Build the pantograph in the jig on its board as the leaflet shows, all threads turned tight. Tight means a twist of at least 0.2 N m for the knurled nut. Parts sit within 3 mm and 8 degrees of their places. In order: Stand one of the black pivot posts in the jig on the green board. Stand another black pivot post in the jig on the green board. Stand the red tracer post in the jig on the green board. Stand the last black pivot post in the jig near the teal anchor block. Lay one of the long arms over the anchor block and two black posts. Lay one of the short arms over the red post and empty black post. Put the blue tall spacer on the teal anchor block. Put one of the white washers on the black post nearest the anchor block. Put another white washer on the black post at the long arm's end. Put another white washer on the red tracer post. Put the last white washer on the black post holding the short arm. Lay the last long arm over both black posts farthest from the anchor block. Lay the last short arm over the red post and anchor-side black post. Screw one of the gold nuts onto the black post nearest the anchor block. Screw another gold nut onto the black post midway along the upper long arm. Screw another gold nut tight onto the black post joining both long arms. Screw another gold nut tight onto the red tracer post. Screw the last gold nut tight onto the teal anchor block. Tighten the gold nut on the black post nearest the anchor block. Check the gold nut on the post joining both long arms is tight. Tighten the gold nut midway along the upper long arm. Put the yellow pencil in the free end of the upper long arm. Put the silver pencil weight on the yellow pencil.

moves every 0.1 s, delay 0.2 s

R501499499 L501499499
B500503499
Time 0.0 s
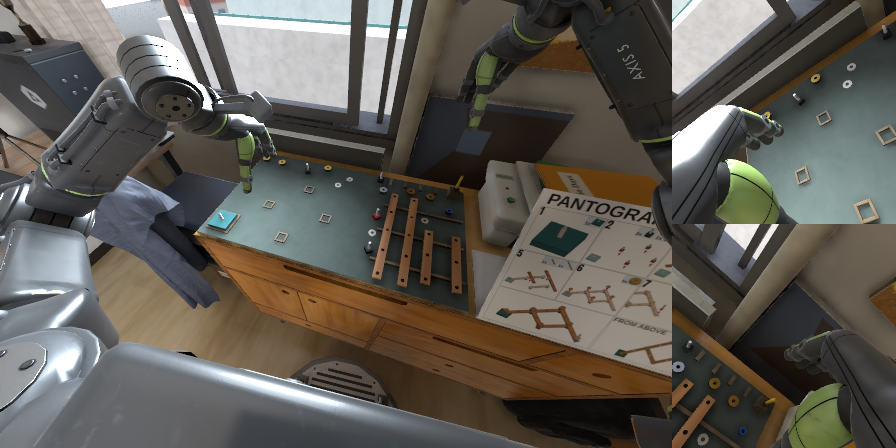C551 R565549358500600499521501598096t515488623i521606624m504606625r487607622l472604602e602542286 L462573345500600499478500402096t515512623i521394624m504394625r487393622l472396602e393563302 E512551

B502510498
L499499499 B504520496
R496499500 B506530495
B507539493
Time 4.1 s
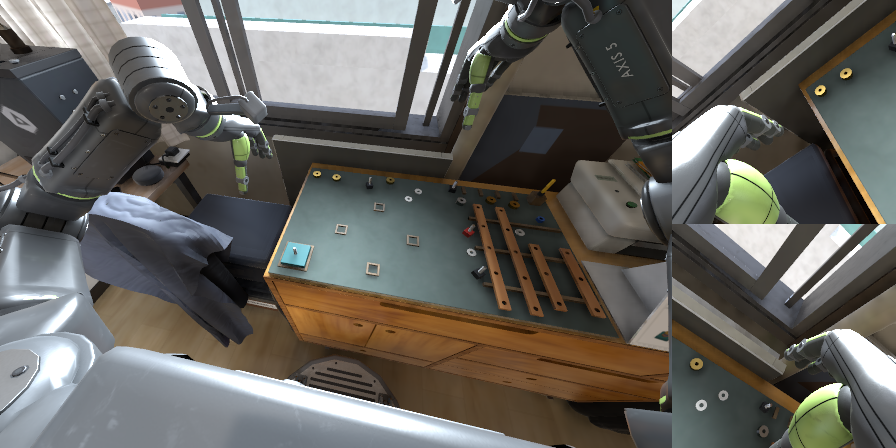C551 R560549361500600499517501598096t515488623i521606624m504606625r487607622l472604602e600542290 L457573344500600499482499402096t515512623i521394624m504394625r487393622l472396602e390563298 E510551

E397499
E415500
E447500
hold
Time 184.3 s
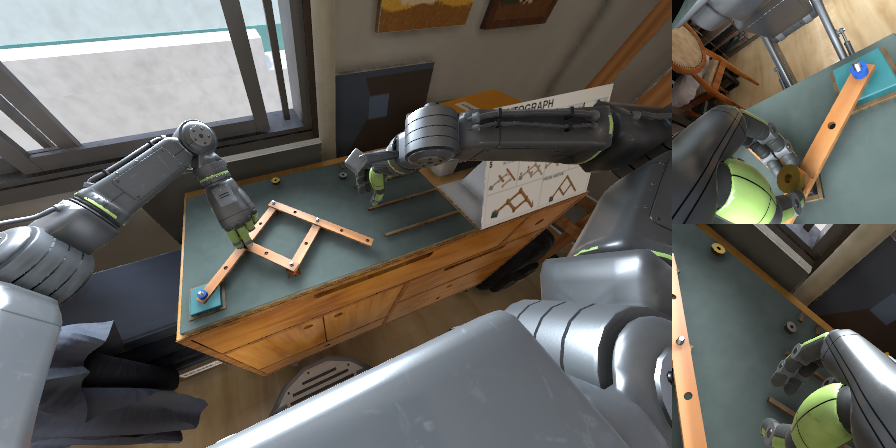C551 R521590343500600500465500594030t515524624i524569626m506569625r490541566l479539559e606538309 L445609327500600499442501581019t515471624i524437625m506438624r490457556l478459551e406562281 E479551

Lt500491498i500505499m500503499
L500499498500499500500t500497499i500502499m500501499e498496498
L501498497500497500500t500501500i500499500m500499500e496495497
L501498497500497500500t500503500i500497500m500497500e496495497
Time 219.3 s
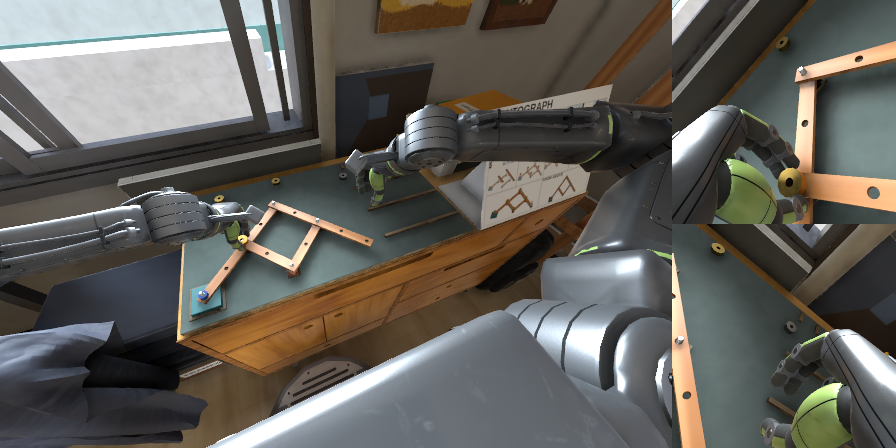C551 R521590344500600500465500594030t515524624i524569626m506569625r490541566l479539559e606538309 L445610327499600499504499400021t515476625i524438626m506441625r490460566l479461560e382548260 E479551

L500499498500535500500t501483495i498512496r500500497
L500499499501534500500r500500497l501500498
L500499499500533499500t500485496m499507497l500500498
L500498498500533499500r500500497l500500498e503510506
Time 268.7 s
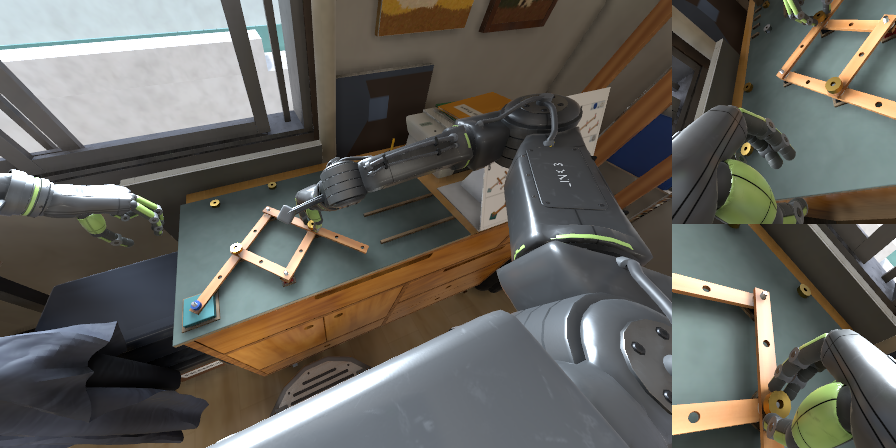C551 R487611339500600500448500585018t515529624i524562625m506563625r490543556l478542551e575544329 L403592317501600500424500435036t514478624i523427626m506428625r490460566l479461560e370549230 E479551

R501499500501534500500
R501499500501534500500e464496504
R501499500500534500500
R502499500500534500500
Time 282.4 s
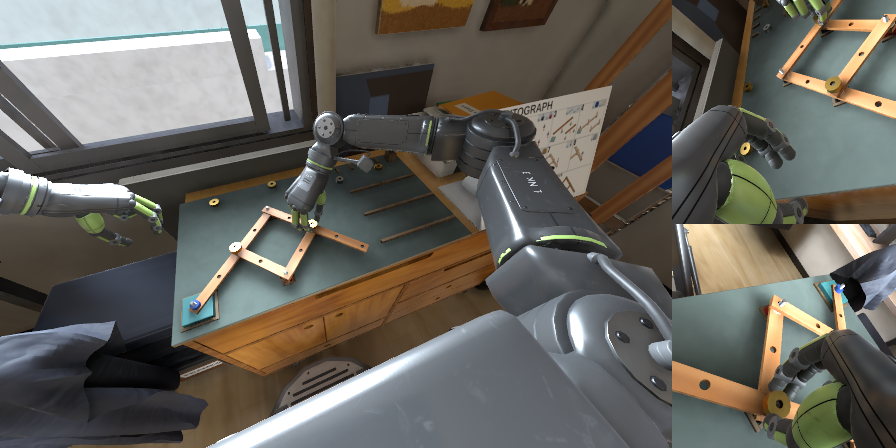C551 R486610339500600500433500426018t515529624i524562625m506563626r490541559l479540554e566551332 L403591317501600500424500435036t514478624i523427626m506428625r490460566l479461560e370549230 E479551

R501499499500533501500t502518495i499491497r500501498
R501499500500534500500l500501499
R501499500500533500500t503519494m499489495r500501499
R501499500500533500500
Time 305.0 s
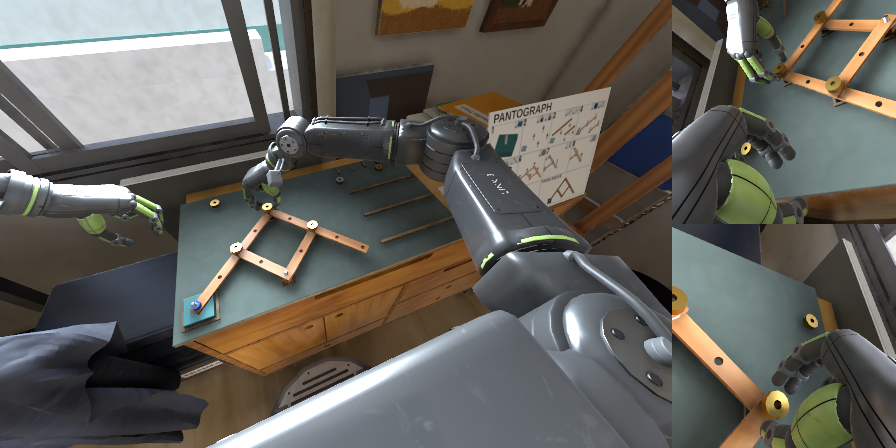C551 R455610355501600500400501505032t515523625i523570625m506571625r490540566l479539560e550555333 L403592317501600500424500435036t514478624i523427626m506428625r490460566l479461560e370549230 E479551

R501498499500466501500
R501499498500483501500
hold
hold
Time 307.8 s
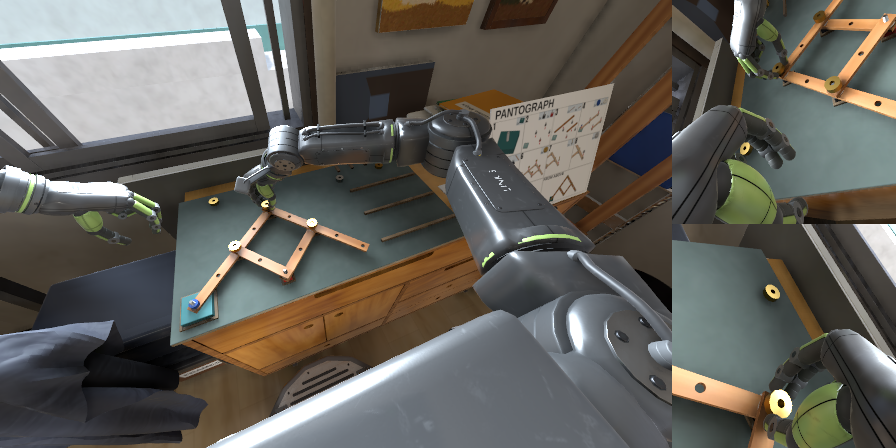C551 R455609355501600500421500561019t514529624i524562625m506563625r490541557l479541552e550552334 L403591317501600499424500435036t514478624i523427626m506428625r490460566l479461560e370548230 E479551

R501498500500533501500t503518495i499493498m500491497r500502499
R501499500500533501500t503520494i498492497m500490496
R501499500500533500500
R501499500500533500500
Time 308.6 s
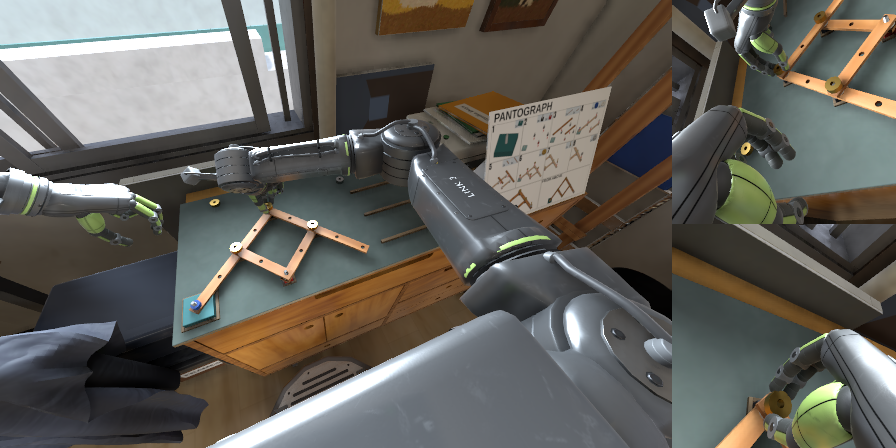C551 R455610355500600500506500600018t514529624i523562625m506563625r490543556l478542551e530555331 L403592317501600500424500435036t514478624i523427626m506428625r490460566l479461560e370549230 E479551

R502500499500532500500t504519494i499492498m499490496
R502498500500532500500t504520494
R502499499500532500500t503514496i499494498m500493497
R501499499500532500500
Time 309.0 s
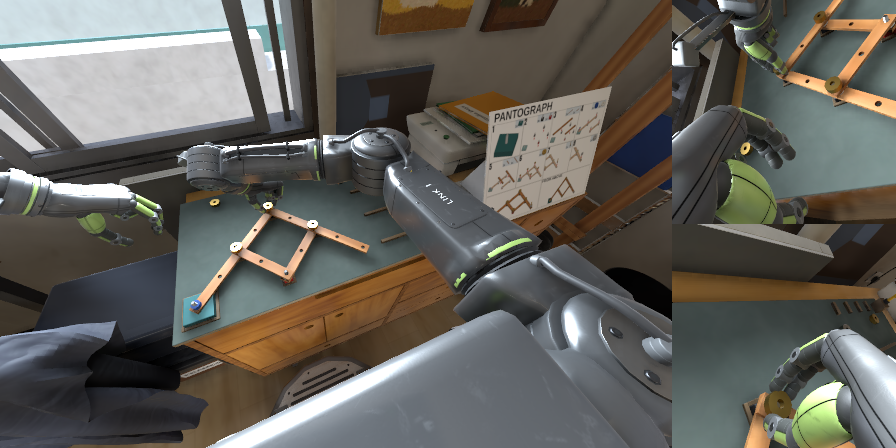C551 R455610355500600500552500585018t514529624i523562625m506563625r490543556l478542551e518556327 L403592317501600500424500435036t514478624i523427626m506428625r490460566l479461560e370549230 E479551

R501499499501532500500t502514496e468495480
R502499499501529500500
R502498499500518500500
R502499499
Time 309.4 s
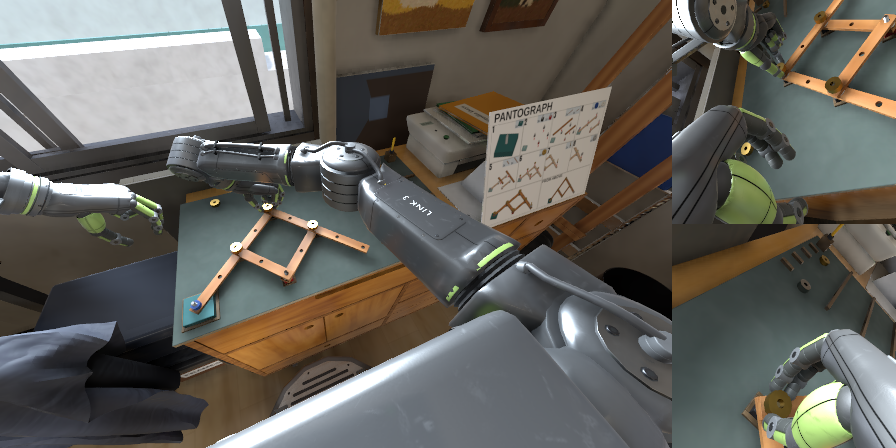C551 R455611355501600500586500551019t515529624i523562625m506563625r490543556l478542551e506557319 L403592317501600500424500435036t514478624i523427626m506428625r490460566l479461560e370549230 E479551

hold
hold
R501498500501499500500t501507498i500497499m500496499
R501497500501497500500t499500500i500499500m500499500
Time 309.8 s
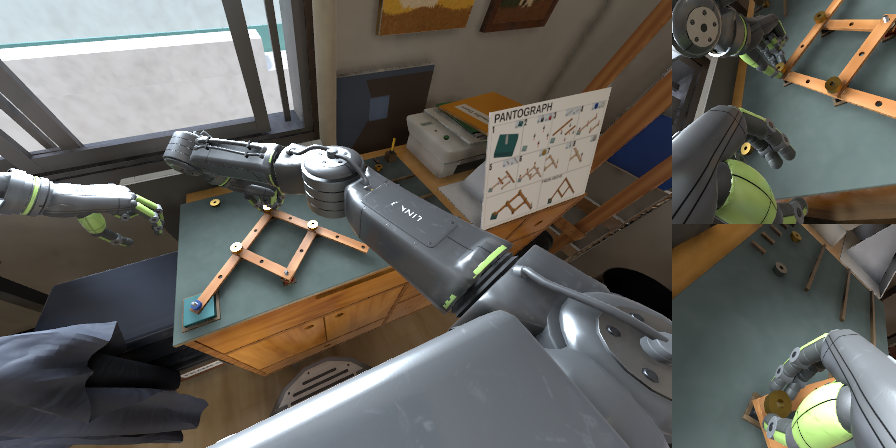C551 R456611355501600500593499536019t515529624i523562625m506563625r490543556l478542551e501557316 L404592317501600500424500435036t514478624i523427626m506428625r490460566l479461560e371549230 E479551

R501498499500496500500t500498500i500502500m500502500
R502498499500494501500t500496500i500504500m500504500
R502498500500481501500t501495500i500507500m500507500r500499502l500499501
R502498500500466500500i500506500r500497503l501497503e529495520
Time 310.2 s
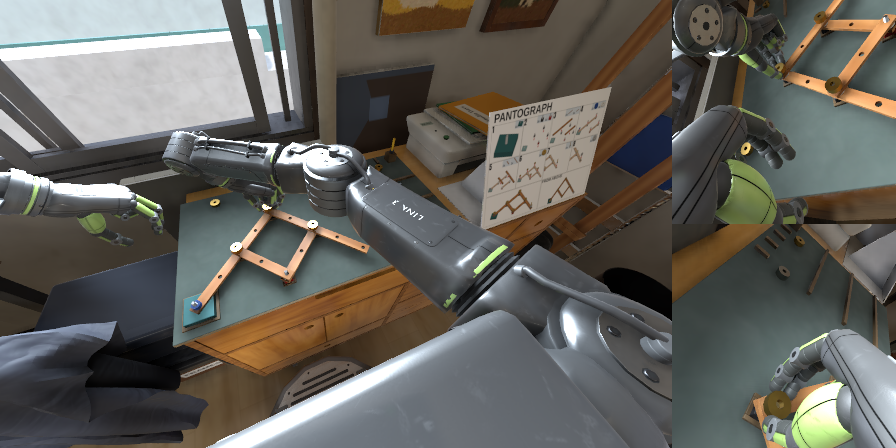C551 R455610355501600500592499539022t514527625i524563625m506564625r490543556l478542551e502557317 L404592317501600500424500435036t514478624i523427626m506428625r490460566l479461560e371549230 E479551

R502499499500455499500t500498500m500503500r500499505l500498505
R501500499500448500500r500499503e542489523
R501500499499444500500t500501500r500501505l500500502 Le500504500
R501499498499444499500r500499505l501500502
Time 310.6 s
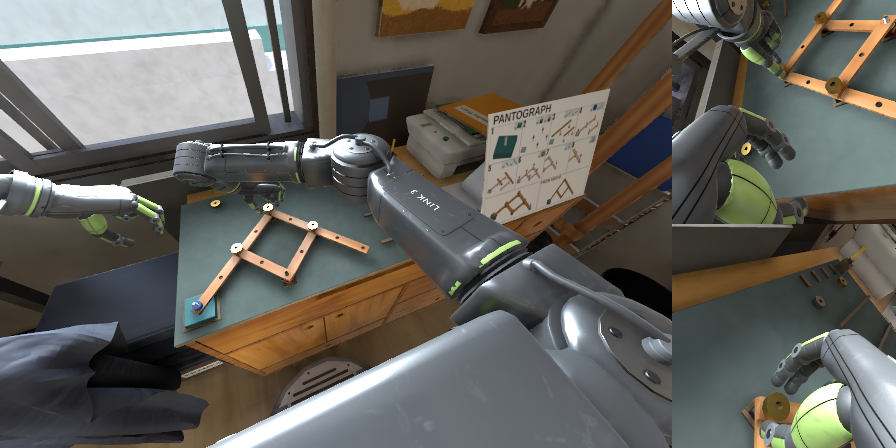C551 R455611355501600501565499576033t515523625i524570625m506570625r490541559l479539554e514556324 L404593317501600500424500435036t514478624i523427626m506428625r490460566l479461560e371549230 E479551

R500497499499444500500r500499505
R501501498499444500500
R501499499500446501500l500500502e543500507
R501499499500450501500
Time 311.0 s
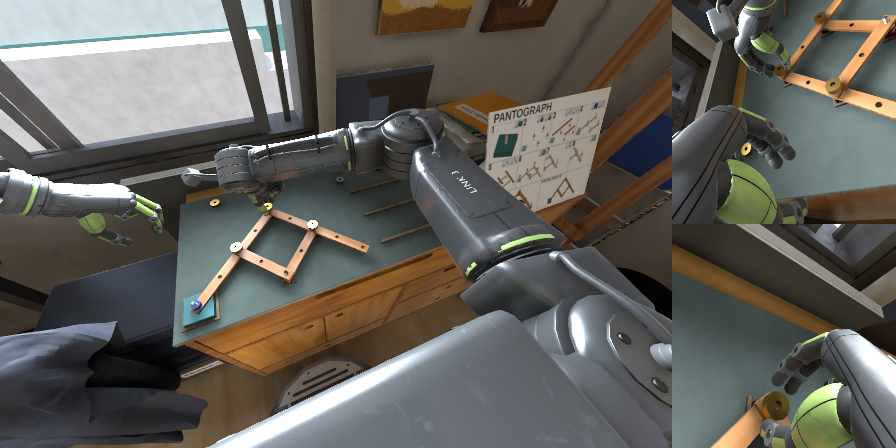C551 R455611355501600500487500599032t515523625i524570625m506570625r490540565l479539557e534550332 L403592317501600500424500435036t514478624i523427626m506428625r490460566l479461560e370549230 E479551

R500498499499455500500l500500502e522496501 Le501500501
R500499500499460500500
R500498500500464501500
R501498500500465501500
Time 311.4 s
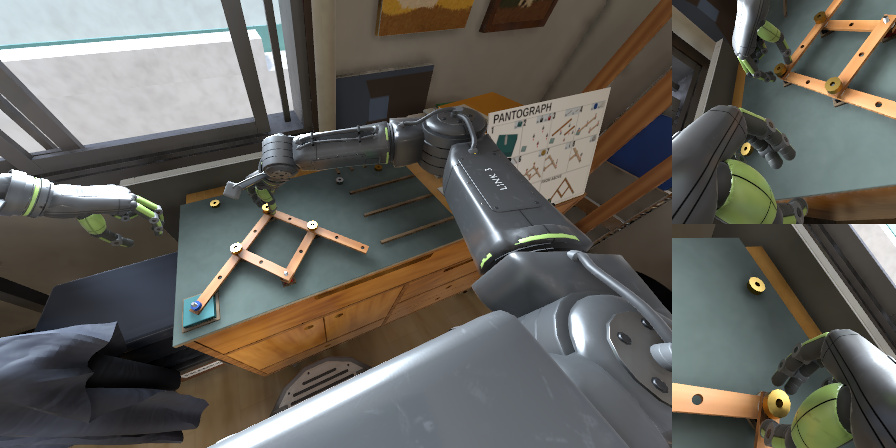C551 R455610355502600500422501562032t515523625i524570625m506570625r490540566l479539559e549549333 L403592317501600500424500435036t514478624i523427626m506428625r490460566l479461560e370548230 E479551

R502500500499464500500
R501499500500463500500
R501499499500461500500e481525497
R501500498500457500500
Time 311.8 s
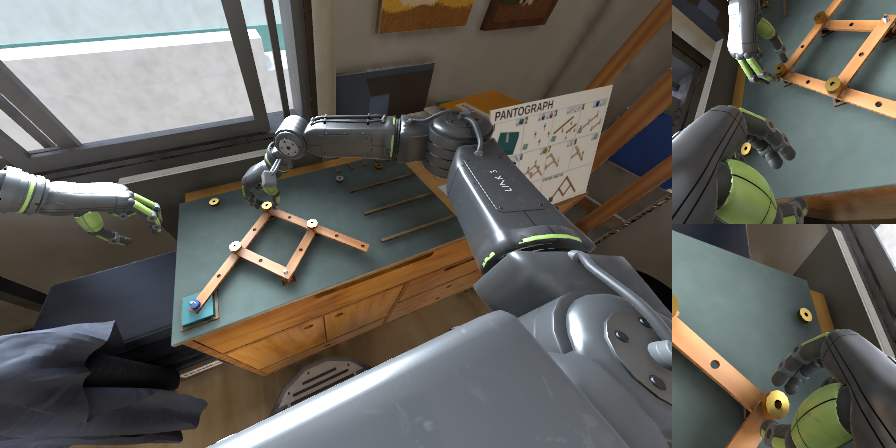C551 R455609355501600500401501514032t515523625i524570625m506570625r490540566l479539559e551553334 L403591317501600500424500435036t514478624i523427626m506428625r490460566l479461560e370548230 E479551

R501500498500462500500
R501499498500480500500
R502499499500494500500
hold
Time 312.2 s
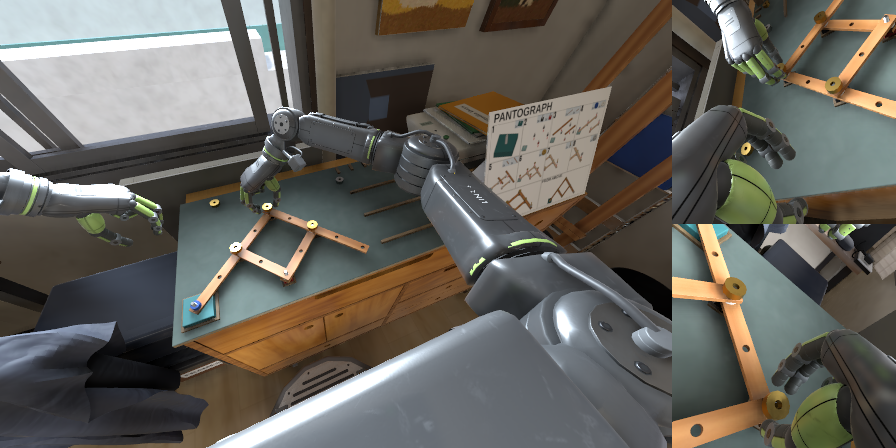C551 R455610355501600500410500457032t515523625i524570625m506570625r490540566l479539559e540562332 L403592317501600500424500435036t514478624i523427626m506428625r490460566l479461560e370548230 E479551

hold
R501499500501501500500t500506500i500496500m500495500
R501500500
R502499500501501501500i500496500m500495500
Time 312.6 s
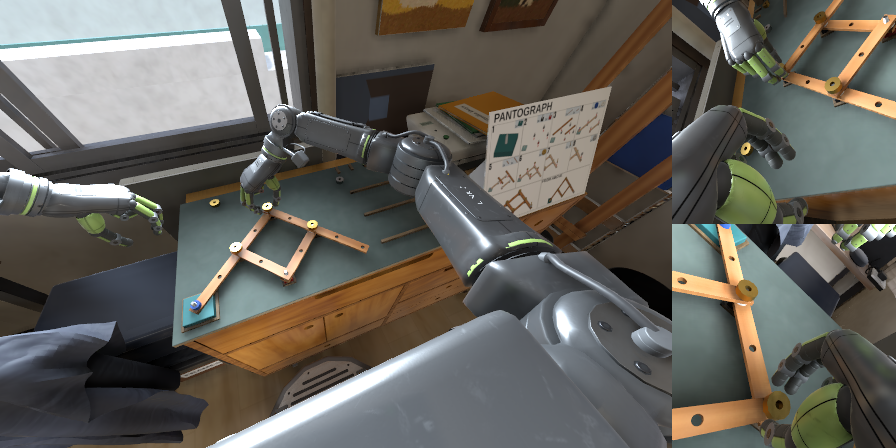C551 R455610355501600500412500452032t515523625i524570625m506570625r490540566l479539559e539562332 L403592317501600500424500435036t514478624i523427626m506428625r490460566l479461560e370548230 E479551

R502499499500502501500t500499500i500496500m500495500
Rt500499500i500496500m500495500
R501499499500501500500i500495500m501500500
Ri500495500m500502500
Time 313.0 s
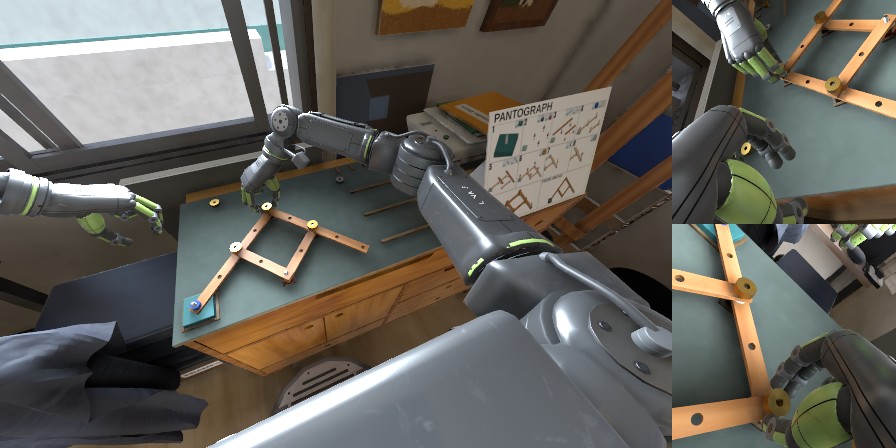C551 R455610355500600500411500454023t515528625i524565625m506565625r490540566l479539559e540562332 L403592317501600500424500435036t514478624i523427626m506428625r490460566l479461560e370548230 E479551

R501499500500502500500t500503500i500499500m500499500
R501499500500508500500t501510498i499498499m500495499r500500499l500500499
R502499500500515500500t501517496i499495498m500491497r500500497l501500497
R502499500501523500500t502520494i499492497m499491496
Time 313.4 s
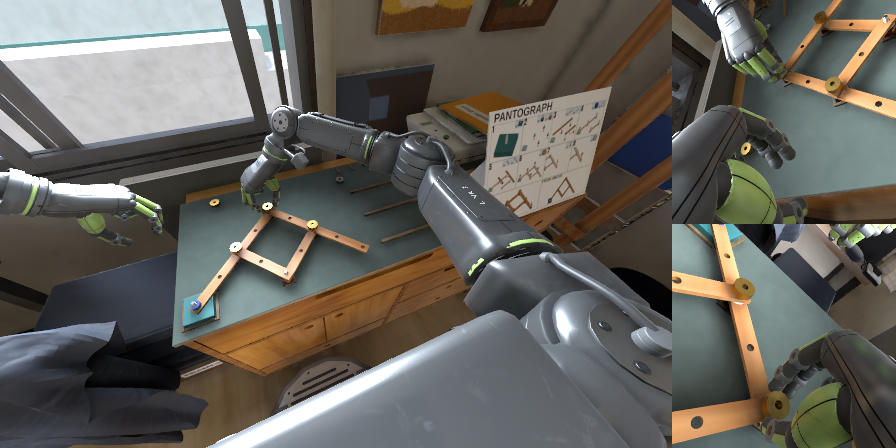C551 R455610355500600500410500455023t515526625i524562626m506564626r490540566l479539559e540562332 L403592317501600500424500435036t514478624i523427626m506428625r490460566l479461560e370548230 E479551

R501499499501530500500t501515496i499493498m499492497r500500497
R501499499500534501500t502514496r500500497l501500498
R501499500500535501500l500500498e514485502
R501499500500535501500r500500497l500500498
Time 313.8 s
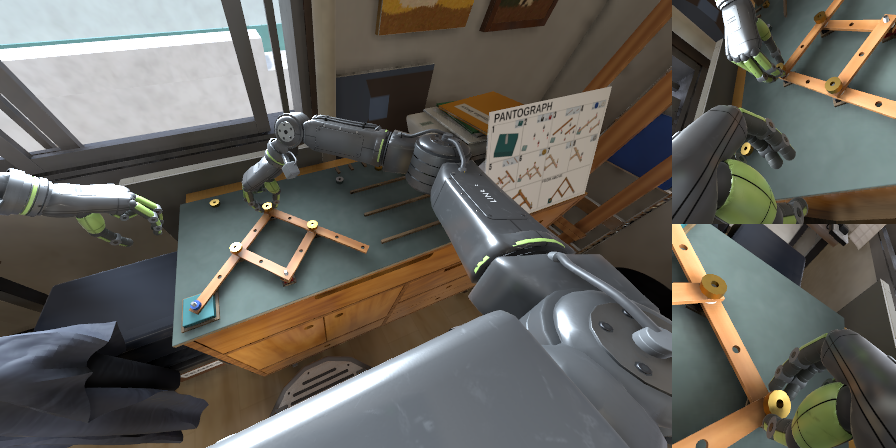C551 R455611355501600501401501487018t515529625i524562625m506563625r490540563l479539557e548561333 L403592317501600500424500435036t514478624i523427626m506428625r490460566l479461560e370548230 E479551

R501499499499535501500r500500497l500500498
R501499500499534501500
R501499500500535500500r500501497l500501498
R501499500500535500500
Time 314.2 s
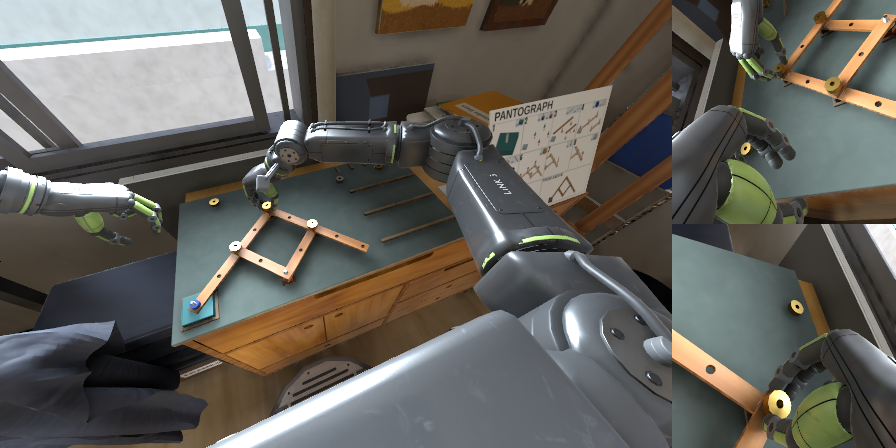C551 R455610355500600500407500538019t515529624i524562625m506563626r490540560l479539554e552554334 L403591317501600500424500435036t514478624i523427626m506428625r490460566l479461560e370548230 E479551

R500499500500535501500
R501499500500535501500
R501499500500535500500t502515496r499501499l500501499e475497498
R501499500500534500500t502517495i499492497m500491496
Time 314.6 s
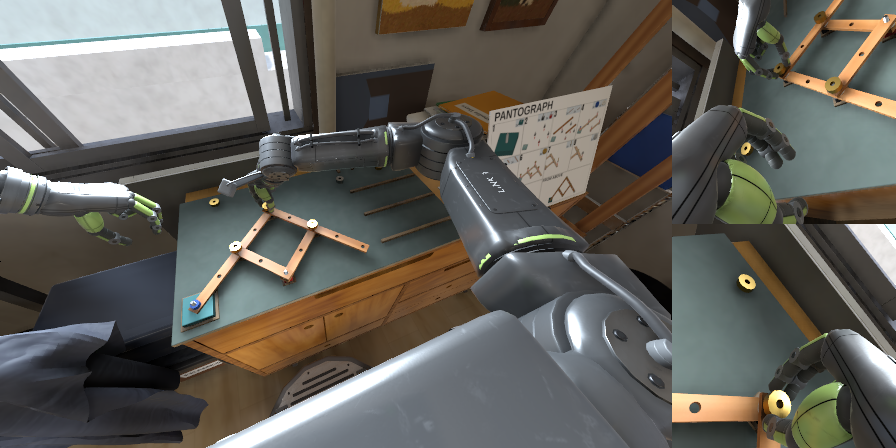C551 R455610355500600500438500579019t515529624i524562625m506563626r490541557l479540552e547553334 L403591317501600500424500435036t514478624i523427626m506428625r490460566l479461560e370548230 E479551

R501498500500534500500t502515496i499493498m500492497
R501499500500535500500t502517495m500491496r500502499l500501499
R501499500500535500500t503519494i498492497m500490496
R501499499500534500500t503520494i498491497
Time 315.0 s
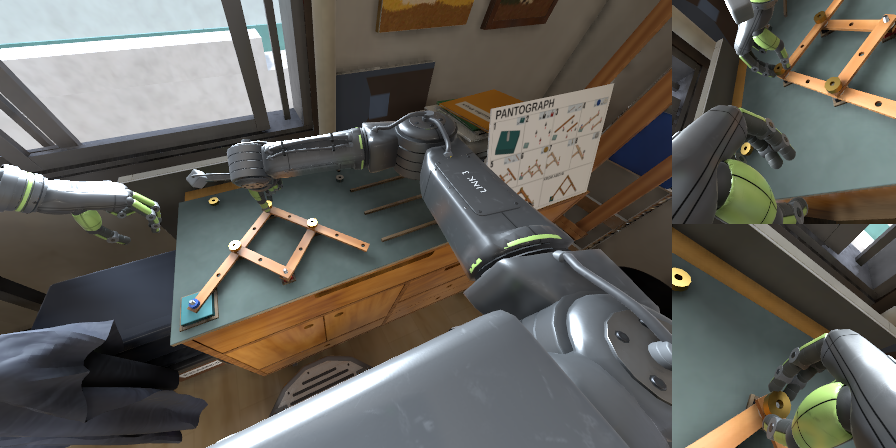C551 R455609355500600500485500599018t515528624i524561625m506563625r490541556l478541551e536552332 L403590317501600500424500435036t514478624i523427626m506428625r490460566l479461560e370547230 E479551

R501499499500534501500e469503489
R502499499501534501500
R502499500501534500500
R502499499500534500500t503514496i499494498m499492497
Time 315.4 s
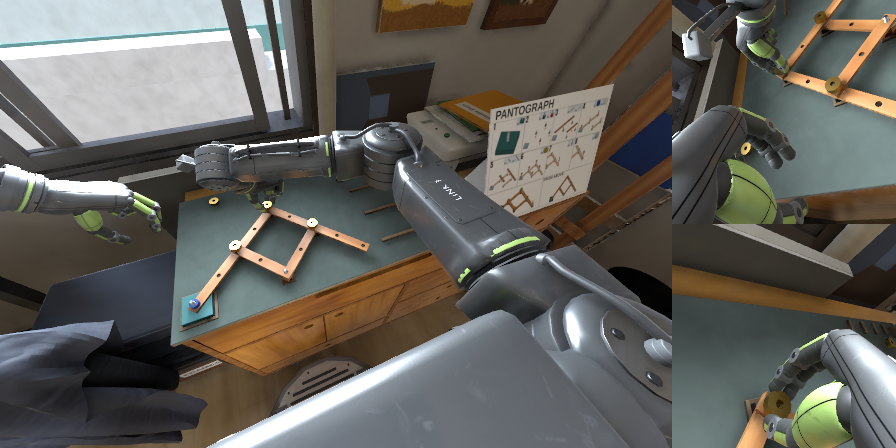C551 R455610355500600500537500593018t515529624i523561625m507563625r490543556l478542551e523555329 L403591317501600500424500435036t514478624i523427626m506428625r490460566l479461560e370547230 E479551

R501499499500534500500e468498482
R501499500500534500500
R502498500500532500500e468497478
R502499499500520500500
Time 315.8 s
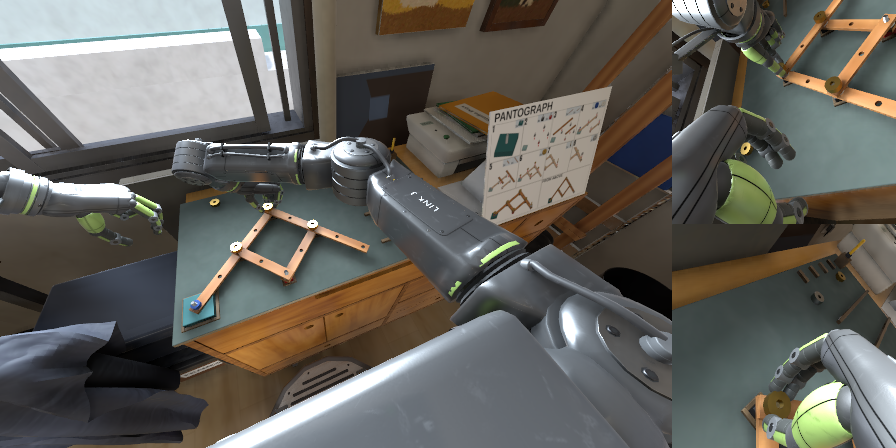C551 R456610355500600500578500562019t515528625i524561625m506562625r490543556l478542550e510557322 L403591317501600500424500435036t514478624i523427626m506428625r490460566l479461560e370548230 E479551

hold
hold
hold
hold
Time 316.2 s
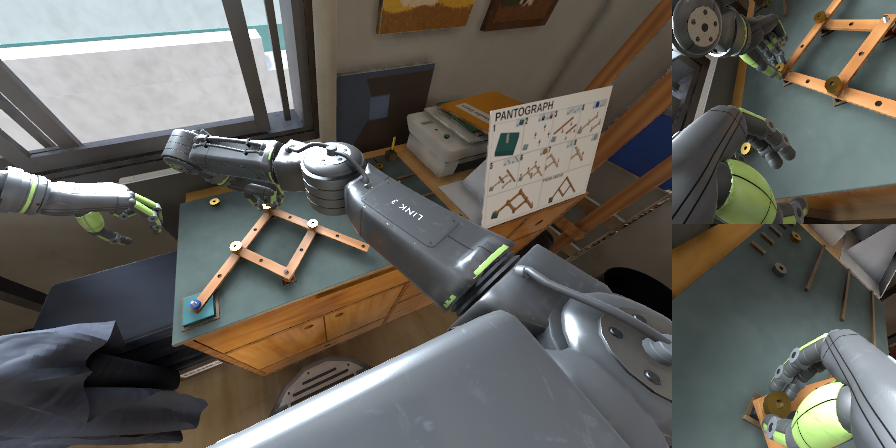C551 R456610355501600500593499536019t515528625i524561625m506562625r490543556l478542550e501555316 L404591317501600500424500435036t514478624i523427626m506428625r490460566l479461560e371548230 E479551

R501498499500499501500t501509498i499496499m500495498
R501498499500497501500t500502500i500499500m500499500
R502498500500496500500t500498500i500501500m500502500
R502498500500494500500t500497500i500503500m500504500
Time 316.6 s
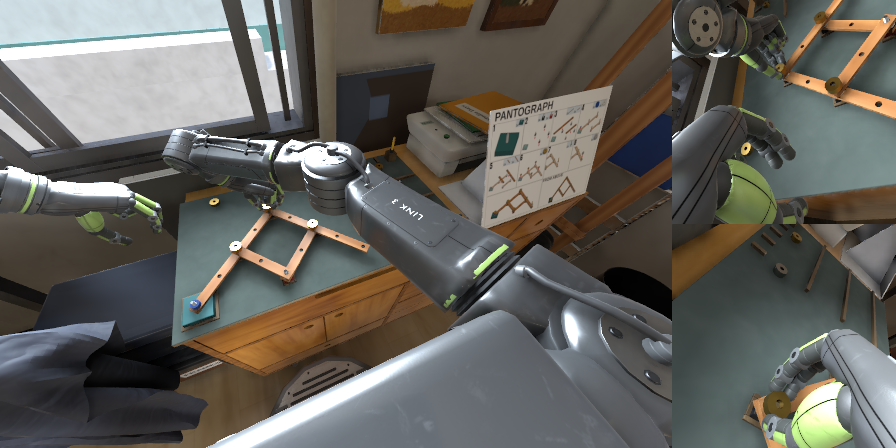C551 R455610355500600500593500537019t515528625i524562625m506562625r490543556l478542550e502555317 L403591317501600500424500435036t514478624i523427626m506428625r490460566l479461560e371548230 E479551

R501498499500480500500t500494500i500507500m500508500r500499501l500500501
R501498499500465500500t500495500i500507500r500498504l500498504e530492520
R502499500500455500500t500498500m500504500l501497504
R502499500500452500500r500499507l501499503
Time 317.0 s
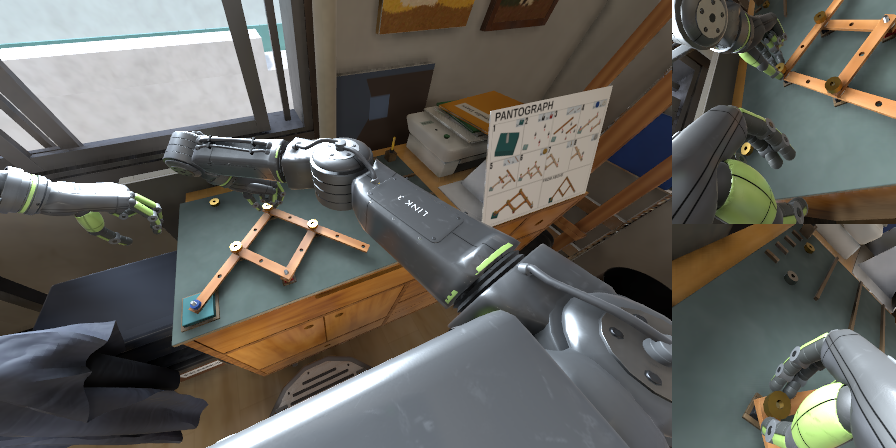C551 R455610355500600500586500551026t515525625i524565625m506567626r490543556l478542551e506555320 L403591317501600500424500435036t514478624i523427626m506428625r490460566l479461560e371548230 E479551

R501499499500450500500r500499505l501498503e541489518
R500499498500449500500r500500504l501498503
R500499498500449500500t500501500r500500502l501499503
R501500499500450500500r500500502e543497510
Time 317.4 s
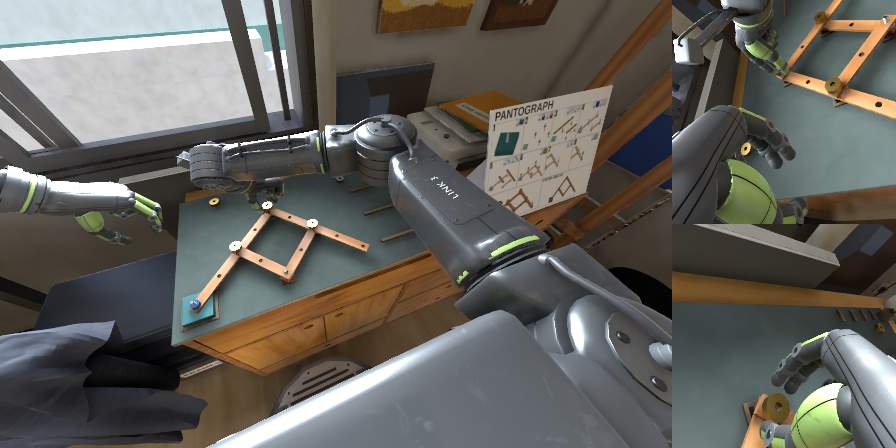C551 R455610356500600500532500595033t515522625i524570625m506571626r490541563l479540555e523551329 L403591317501600500424500435036t514478624i523427626m506428625r490460566l479461560e370548230 E479551

R501499499500450500500 Le500504501
R501499499500450500500l500500501e536499504 Le500506500
R501500499499453500500l500500501
R501496500499457500500e519496501 Le501499501
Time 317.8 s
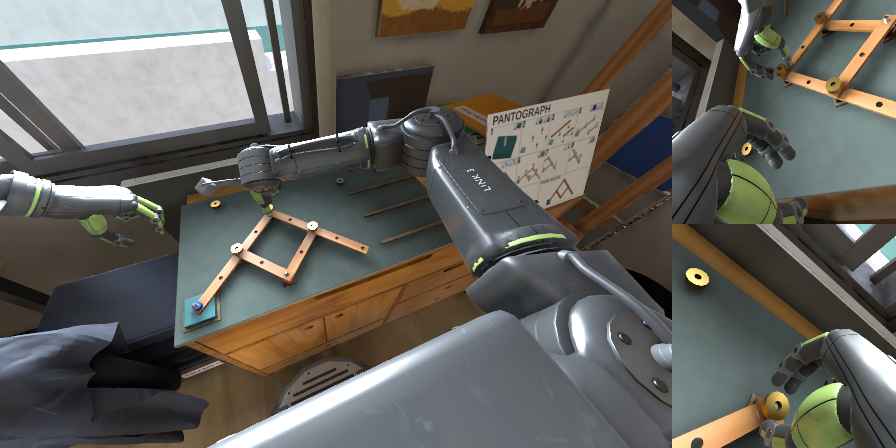C551 R455611355500600501457500590032t515523625i524570625m506571626r490540565l479538558e542550333 L403592317501600500424501435036t514478624i523427626m506428625r490460566l479461560e370549230 E479551

R501499500500461500500l500501501e511499500 Le500500500
R500498501500464501500
R501499500500465500500
R501499499500465500500
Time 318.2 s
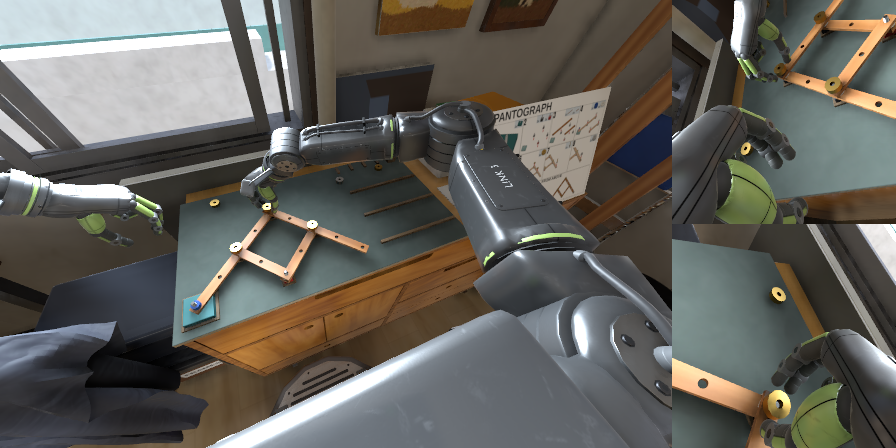C551 R455611355501600501411501545032t515523625i524570625m506571626r490540566l479539559e551549334 L403592317501600500424500435036t514478624i523427626m506428625r490460566l479461560e370549230 E479551

R501499499500464500500e488532498
R501499499500462500500
R502500499500459500500
R501498499500465500500
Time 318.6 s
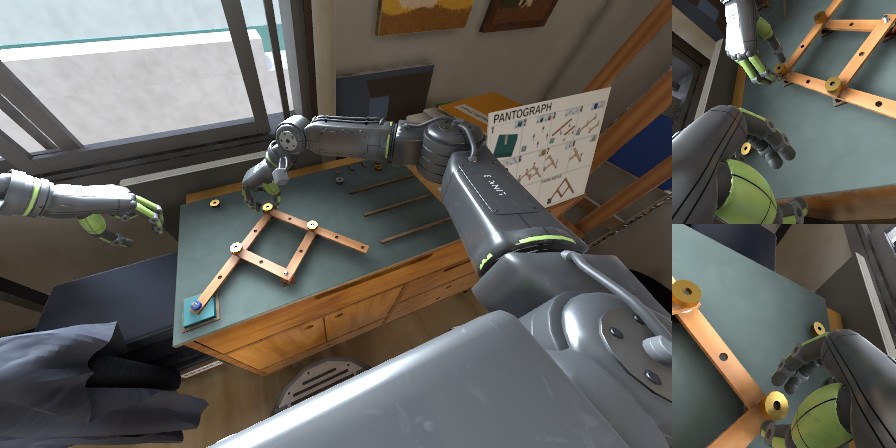C551 R455610355501600501400501494032t515523625i524570625m506571626r490540566l479539560e549557333 L403592317501600500424500435036t514478624i523427626m506428625r490460566l479461560e370549230 E479551

R501499499500481500500
R502499499
hold
hold
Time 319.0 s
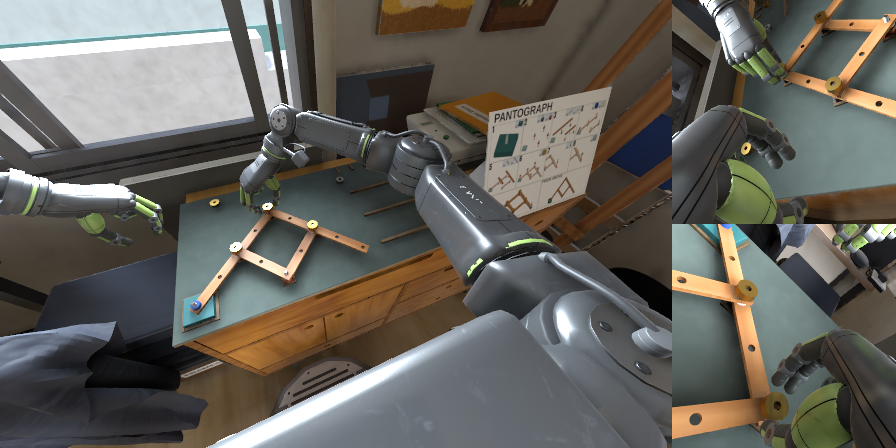C551 R455610355500600500413500450032t515523625i524570625m506571626r490540566l479539560e538562332 L403592317501600500424500435036t514478624i523427626m506428625r490460566l479461560e370549230 E479551

hold
R500500500t500506500i500495500m500495500
R500500500500501500500m500494500
R501500499500502500500t500506500i500495500m500494500
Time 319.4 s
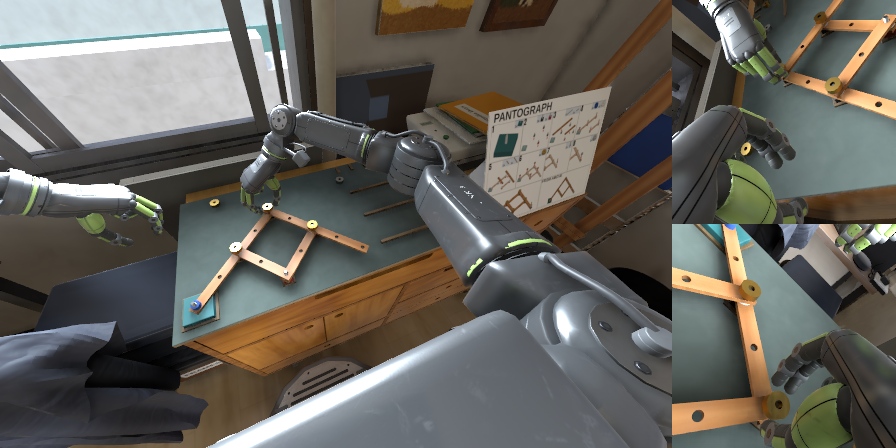C551 R455610355500600500414500450032t515523625i524570625m506571626r490540566l479539560e538562332 L403592317501600500424500435036t514478624i523427626m506428625r490460566l479461560e370549230 E479551

Rt500500499i500495500m500494500
Ri500495500m500494500
R501499500500501500500i500497500m500499500
R501499500500502500500t501511498i500498499m500498498l500500499
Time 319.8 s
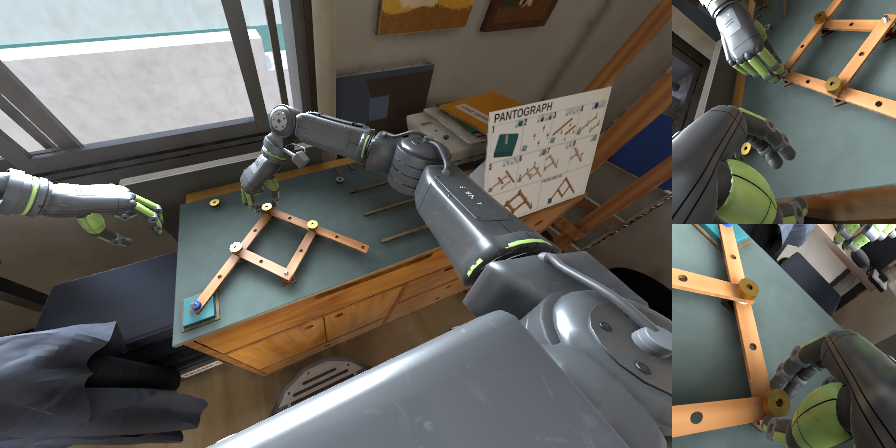C551 R455611355500600500413500451022t515527625i524565626m506564626r490540566l479539560e539562332 L403592317501600500424500435036t514478624i523427626m506428625r490460566l479461560e370549230 E479551

R502499499501503501500t502520495i499496498m500496497r500500497l500500497
R502499499501507501500t502524493i499492497m500491496
R501499499500514500500t502521494i498491497r500500497l501501497
R501499500500523500500t502519494i498490497m499489496r500500497l501501498
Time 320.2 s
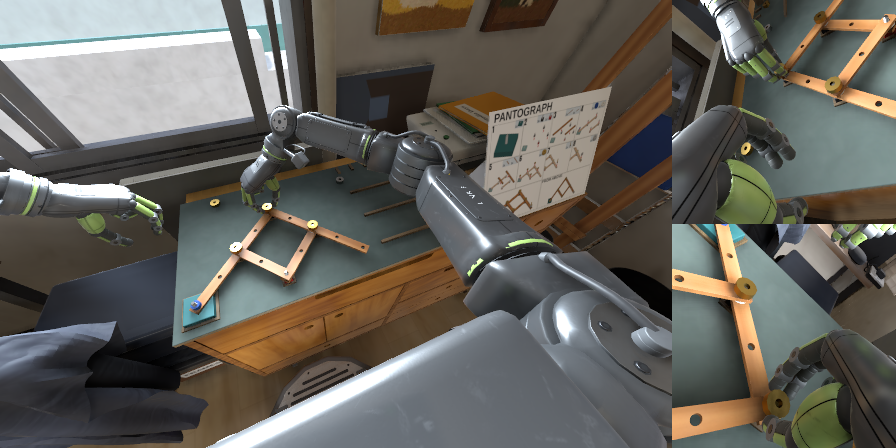C551 R455611355500600501411500453020t515529624i524563625m506563625r490540565l479539558e540562332 L403592317501600500424500435036t514478624i523427626m506428625r490460566l479461560e370549230 E479551

R501499500500531501500t502516495i498492497m499490496l501501498e523491503
R501499500500535501500t502513497i499494498m499492497r500500497l500500498
R501499499500535501500r500500497l500500498
R500499499499535501500t502514496l500500498
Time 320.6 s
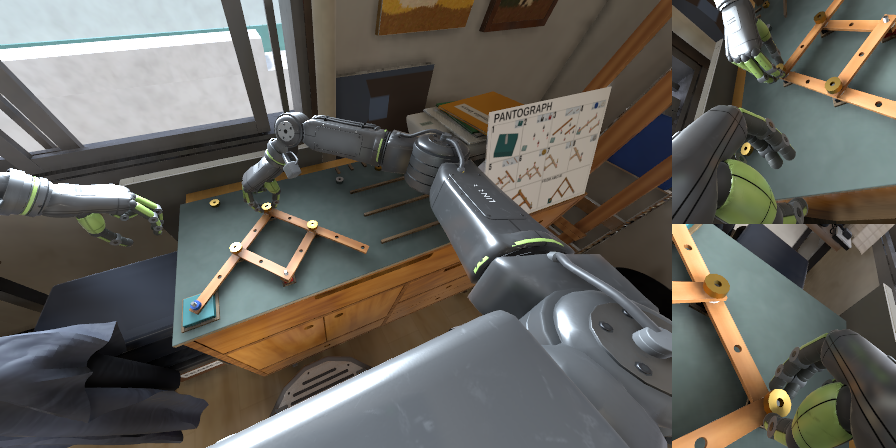C551 R455611355500600501401500484018t515530624i524563625m506563625r490540561l479540555e548560333 L403592317501600500424500435036t514478624i523427626m506428625r490460566l479461560e370549230 E479551

R500499499499535501500r500501497l500501498
R500499500500535500500t502515496l500501498
R501499500500535500500t503517495i499493498m500491496
R501499500500535501500t503519494i499492498m500490496r499501499l500501499
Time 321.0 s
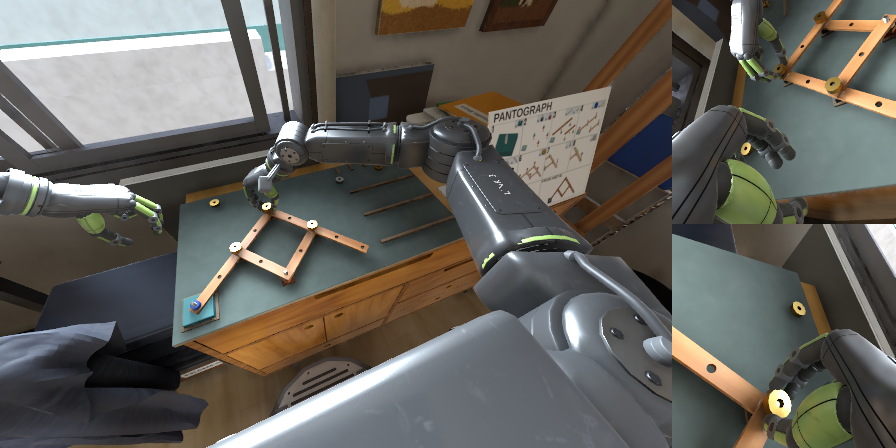C551 R455611355500600500406500535019t514529624i524562625m506563625r490541558l479540553e552554334 L403592317501600500424500435036t514478624i523427626m506428625r490460566l479461560e370549230 E479551

R500499500500535501500t503520494e481495500
R500499500500536500500r499502499
R501498500500536500500
R501499501500536500500
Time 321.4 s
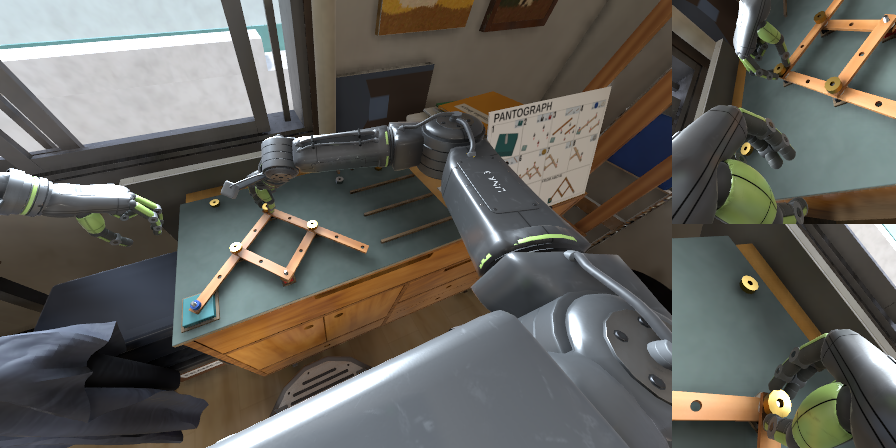C551 R455611355500600500436500577018t514529624i524562625m507563625r490542556l478542551e547552334 L403591317501600500424500435036t514478624i523427626m506428625r490460566l479461560e370549230 E479551

R501499501500535500500
R501499500499535500500e468500494
R502499500499536500500 Le500499500
R502499500500536499500t505520493
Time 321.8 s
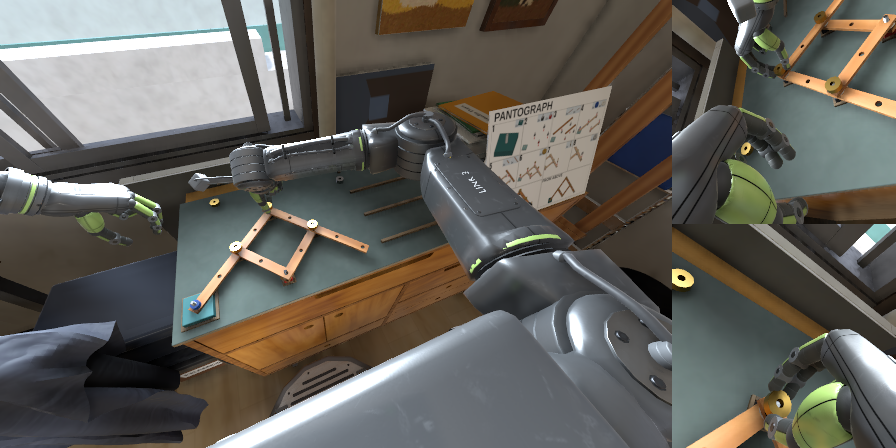C551 R455610355500600500483499599018t514529624i524562625m507563625r489543556l478542551e536552332 L403591317501600500424500435036t514478624i523427626m506428625r490460566l479461560e370549230 E479551

R501499500500536499500
R502499500500535500500
R502499499500536500500
R502499499499536500500
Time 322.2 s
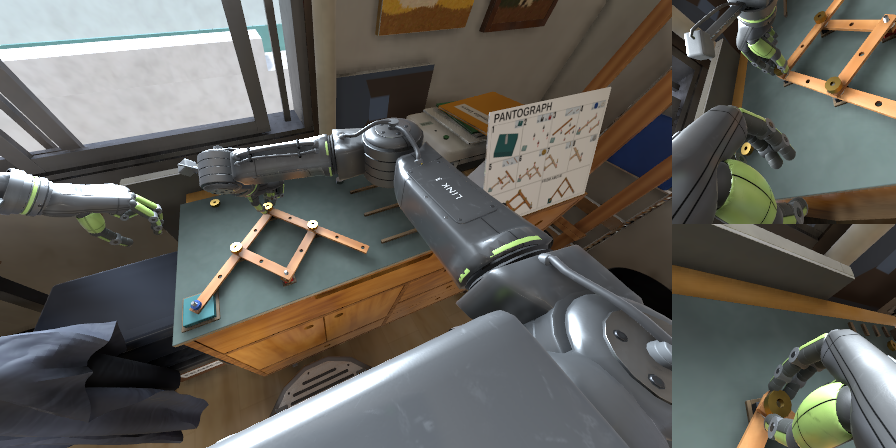C551 R455611355500600500535500594018t514529624i524562625m507563625r489543556l478542551e523553329 L403592317501600500424500435036t514478624i523427626m506428625r490460566l479461560e370549230 E479551

R502499500499536500500
R502499499499535500500
R502499499499533500500
R502499499499521500500
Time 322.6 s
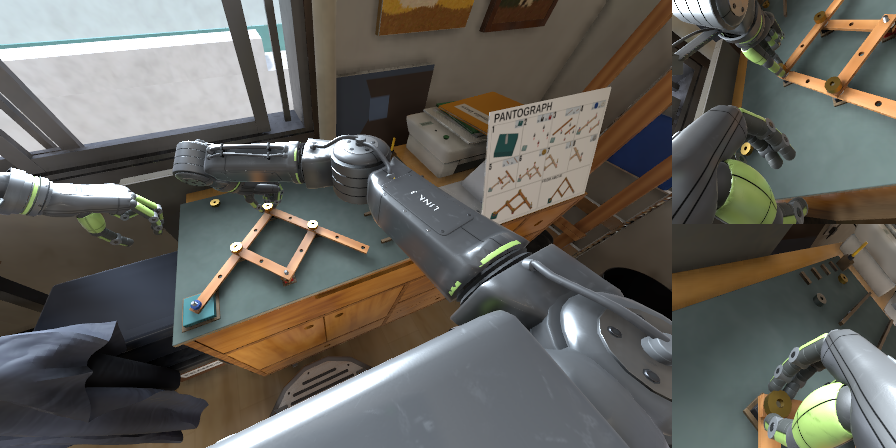C551 R455611356500600501577500563018t514530624i524561625m507563625r489543556l478542551e510557322 L403592317501600500424500435036t514478624i523427626m506428625r490460566l479461560e370549230 E479551

Rt506520494m499489495
hold
hold
R502498499500499500500t502510498i499496499m500495498
